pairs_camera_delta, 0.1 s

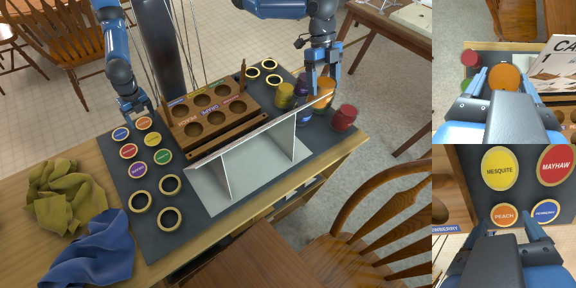R -284 -96 881, 3 55 84, -79 53 -31, 78. L 331 -175 709, 23 86 45, -93 34 -17, 69. Base. Camera 723, -4 -54 -84

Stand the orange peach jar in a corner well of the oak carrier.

R: position x=-1 y=+0 z=+0 rotation rx=+0.0 ry=+0.0 rz=+0.0 | L: position x=-44 y=-23 z=+6 rotation rx=-0.2 ry=+0.5 rz=+1.0 grip=-10 | base forward=+0 left=+0 turn_left=+0.0
